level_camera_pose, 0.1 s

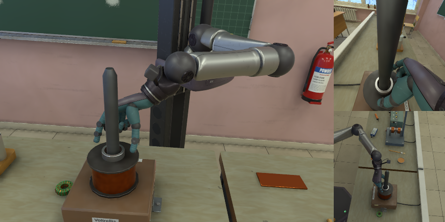R -104 363 522, -17 87 -47, -94 0 34, 57, tips 15 -2 124, 15 96 125, 6 44 74, -10 41 66, -22 39 58. Camera 549, 3 46 89, 100 -6 0
R474591381483587453406500534057t500500500i500500500m500500500r500500500l500500500

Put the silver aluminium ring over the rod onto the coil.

R478583390483587453406500534058r500500499l500500501
